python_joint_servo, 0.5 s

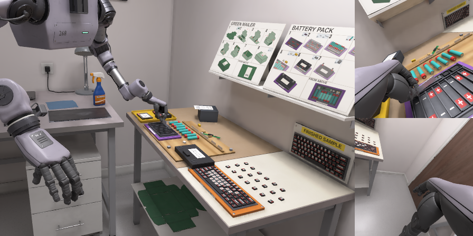R joints -31 73 116 36 -39 43, 419 -479 215, 0 0 -100, 100 0 0, 96, tips 15 -12 123, 26 105 124, 5 106 125, -16 106 122, -40 102 103. L joints -51 41 98 -42 -28 122, 231 500 56, 23 -5 -97, -71 -70 -13, 0, tips 15 -42 124, 21 -54 125, 5 -53 125, -12 -43 56, -28 -40 51. Torso joints 636. Base. Camera 879 -929 593, -35 88 -32, 92 38 6
right.servo_j([-0.537, 1.275, 2.027, 0.620, -0.673, 0.743])
right.gripper.move(0.096)
right.move_thumb(0.015, -0.012, 0.123)
right.move_index(0.026, 0.105, 0.124)
right.move_middle(0.005, 0.106, 0.125)
right.move_ring(-0.016, 0.106, 0.122)
right.move_little(-0.040, 0.102, 0.103)
left.servo_j([-0.894, 0.710, 1.708, -0.741, -0.483, 2.121])
left.gripper.move(0.000)
left.move_thumb(0.015, -0.042, 0.124)
left.move_index(0.021, -0.054, 0.125)
left.move_middle(0.005, -0.053, 0.125)
left.move_ring(-0.012, -0.043, 0.056)
left.move_little(-0.028, -0.040, 0.051)
torso.move(0.636)
base.move(0.000, 0.000, 0.000)

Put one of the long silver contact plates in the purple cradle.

right.servo_j([-0.535, 1.271, 2.028, 0.621, -0.675, 0.740])
left.servo_j([-0.867, 0.678, 1.678, -0.769, -0.493, 2.107])
left.move_thumb(0.018, -0.062, 0.116)
left.move_index(0.020, -0.043, 0.120)
left.move_middle(0.005, -0.043, 0.120)
left.move_ring(-0.012, -0.042, 0.056)
left.move_little(-0.027, -0.040, 0.051)
